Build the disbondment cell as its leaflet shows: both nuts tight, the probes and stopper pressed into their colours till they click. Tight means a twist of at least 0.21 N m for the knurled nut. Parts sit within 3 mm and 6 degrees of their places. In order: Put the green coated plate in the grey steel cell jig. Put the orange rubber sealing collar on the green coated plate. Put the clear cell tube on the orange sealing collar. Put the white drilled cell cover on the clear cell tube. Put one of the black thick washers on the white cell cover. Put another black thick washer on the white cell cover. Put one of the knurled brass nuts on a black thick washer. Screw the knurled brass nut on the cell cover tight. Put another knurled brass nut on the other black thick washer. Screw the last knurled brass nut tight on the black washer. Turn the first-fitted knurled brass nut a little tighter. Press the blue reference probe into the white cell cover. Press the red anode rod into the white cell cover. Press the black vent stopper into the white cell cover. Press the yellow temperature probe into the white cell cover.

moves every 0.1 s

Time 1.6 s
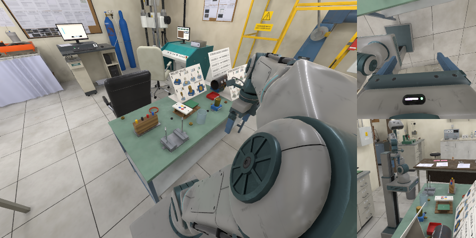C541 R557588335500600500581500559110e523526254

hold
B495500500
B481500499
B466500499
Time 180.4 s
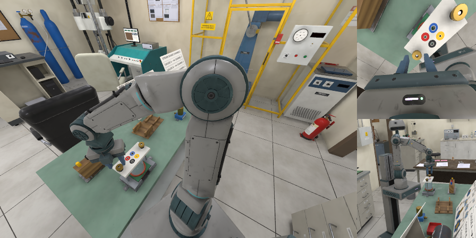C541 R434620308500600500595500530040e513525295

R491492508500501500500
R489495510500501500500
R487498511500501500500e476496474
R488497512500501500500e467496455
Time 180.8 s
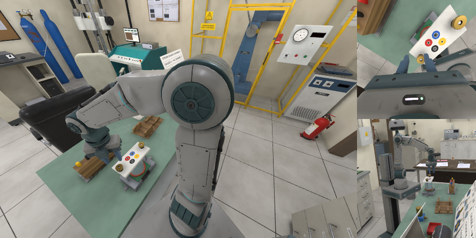C541 R429618312500600499596500528040e506523289

R487496512501502500500e456500438
R486498513501502500497e453506445
R479499519e445513456
R473502527500502500500e437519472
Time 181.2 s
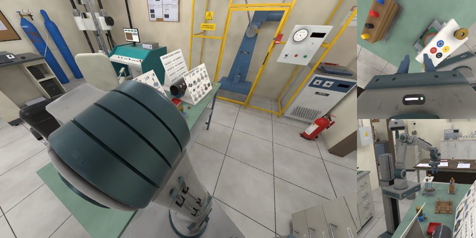C541 R421617320500600500597500526037e486526267

R466505531500503500497
R464507533500504500500
R464508535500504501500
R463509535500504501500
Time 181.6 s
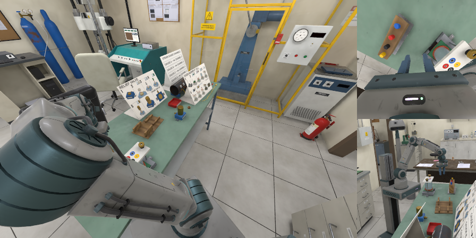C541 R408620332501600499598499521034e460536266

R464512533501503501500
R466514532501503500500
R471515526501503501497
R479516519500503501500
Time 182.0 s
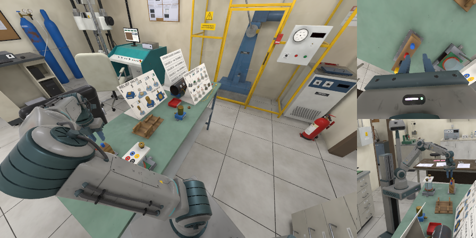C541 R392627346500600499599500516031e443549275

R488514511e489511512
R494513505
R498510501
hold
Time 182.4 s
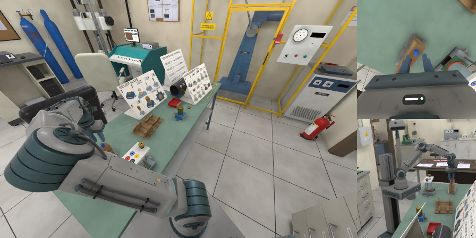C541 R390633348500600499599500515031e439553279

hold
hold
hold
R500509500501501500500
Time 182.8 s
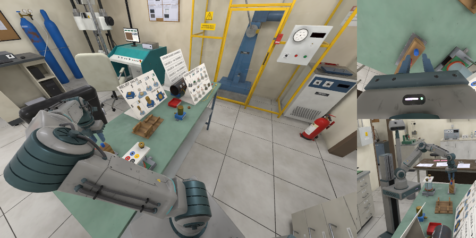C541 R390633348500600500599500515031e439552278

R500518499
R500521499
R500518500
R500512500
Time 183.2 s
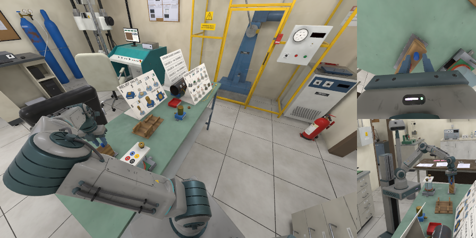C541 R390641348500600500599500514031e437555278

R500507500
R500503500
hold
hold
R500499500500500500469
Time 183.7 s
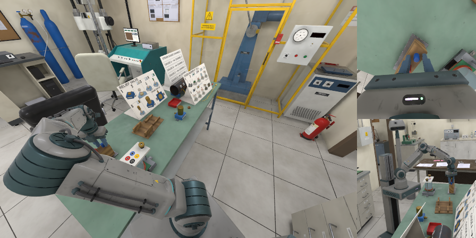C541 R390642348500600500599500514031e436556278

hold
hold
hold
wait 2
R501490500
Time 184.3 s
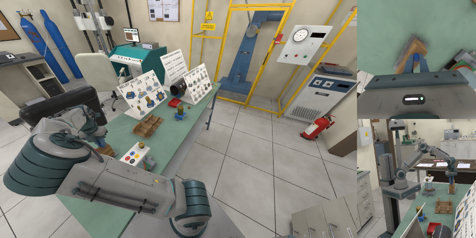C541 R390642348500600500599500514015e436556278

R501478500
R500467500
R500461500e512487502
R500458500
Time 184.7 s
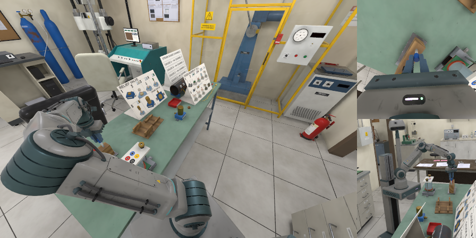C541 R390632348500600500599500514015e440552278

R502458500
R504467498500501500500
R509476496
R522476492500502500500
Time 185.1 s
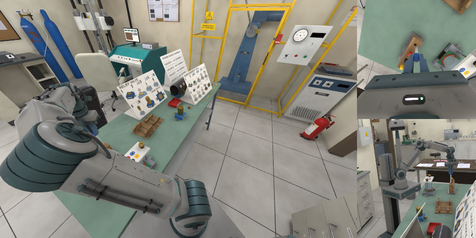C541 R392615347500600501599500514015e445547277

R536474486499503500500
R546474482499504500500e543469483
R549477480500504499500e550469484
R550480480500503499500
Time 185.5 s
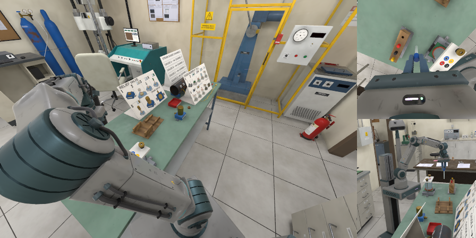C541 R409604340499600501600500509015e462535270

R549483480500503499500
R540489485499503500500
R530494489e547484508
R523496491500501499500e542488510
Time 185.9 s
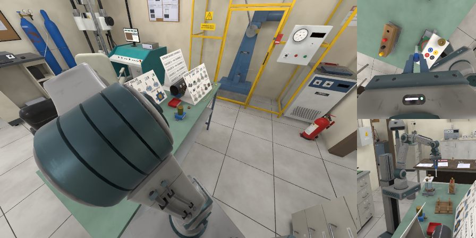C541 R426599334499600500600501505015e484526269

R522496491500502499500e529494499
R524497490e513500482
R527499488500502499500e501504467
R525502489
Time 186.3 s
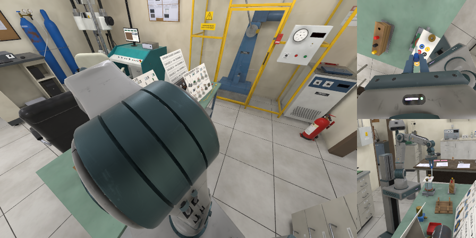C541 R435598330500600500600500503015e492525262

R517504493500501500500
R508508498
R503513500500501500500
R502513500
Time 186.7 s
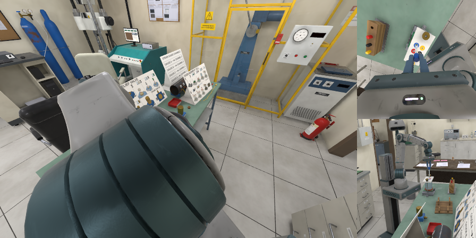C541 R441601328500600501600500501015e491526257

R501507500
hold
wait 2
R499501500
R499503499
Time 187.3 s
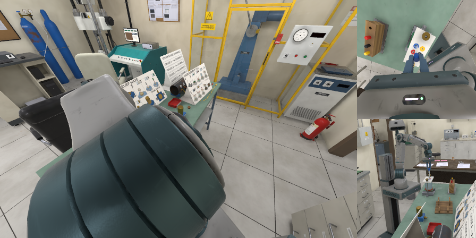C541 R441603328500600501600500501015e491526257

R499504499
R499505500
R500506500
R500506500
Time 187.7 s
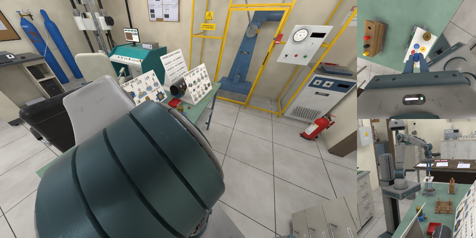C541 R441605327500600501600500501015e491526258

R500505500
R500505500
R500504500
R500502500
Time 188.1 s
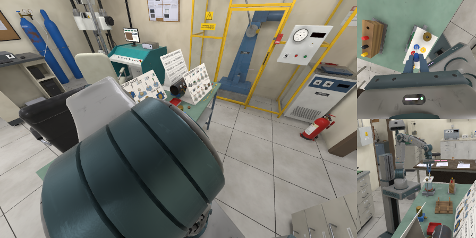C541 R441607327500600501600500501015e492525259

hold
hold
R500512500
R500524500e500498512
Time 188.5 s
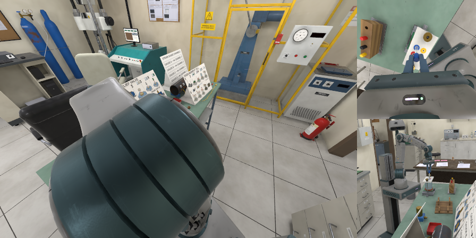C541 R441611327500600501600500501015e492525260

R500530501e500497516
R500530500e502497518
R500529500e504497522
R500528501e503498523
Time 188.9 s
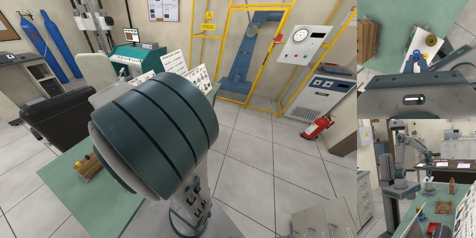C541 R441624327500600501600500501015e493524268

R500521501
R500513500
R499511501
R499514501
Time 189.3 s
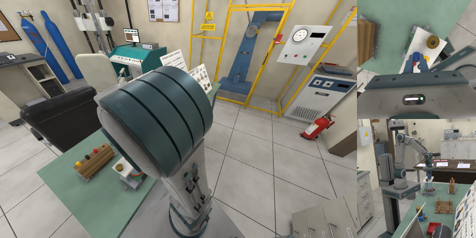C541 R440627328500600501600500501015e492524273

hold
hold
R499511500
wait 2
R499507500
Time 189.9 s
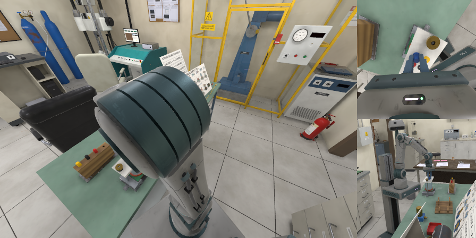C541 R440628328500600501600500501015e491524273

R499503500
R499500500e506499504
R499499500
hold
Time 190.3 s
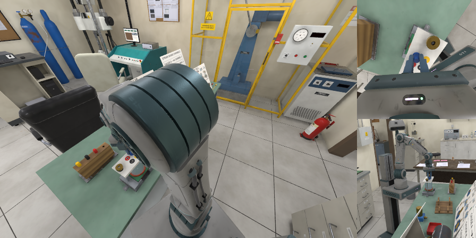C541 R441628327500600501600500501015e494524274

R499498501
hold
hold
R500500500
hold
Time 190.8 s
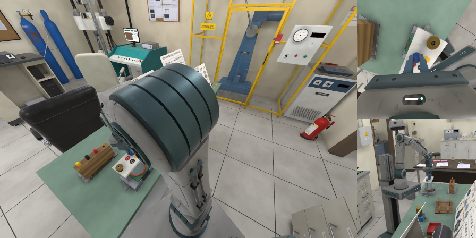C541 R441628327500600501600500501015e494524274

hold
hold
R500500500500500500510
hold
hold
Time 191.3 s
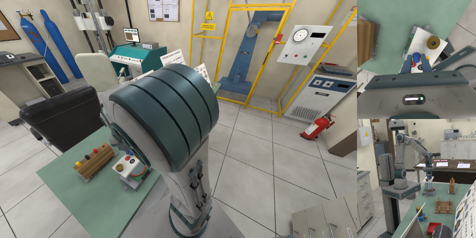C541 R441628327500600501600500501025e494524274

hold
R500495500
R500483500e500501488
R499475500
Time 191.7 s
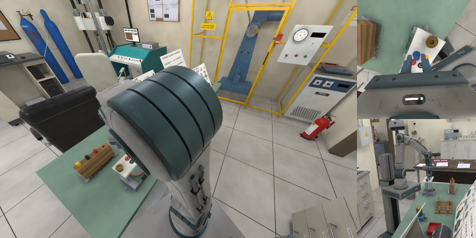C541 R441623327500600501600500501025e494524271

R497479500
R494487501
R489491503e497500505
R484492504e493501509
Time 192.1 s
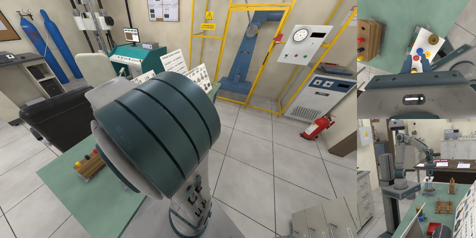C541 R437617328500600501600500501025e493524268

R479495505e484503506
R476499505e472506497
R475500504e466509492
R473500504500500500504
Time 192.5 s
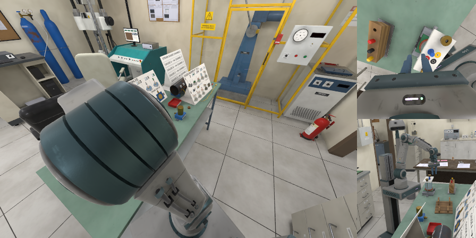C541 R427616330500600501600500501025e483526268

R465502507
R453506510500500500503
R446510511
R446512511
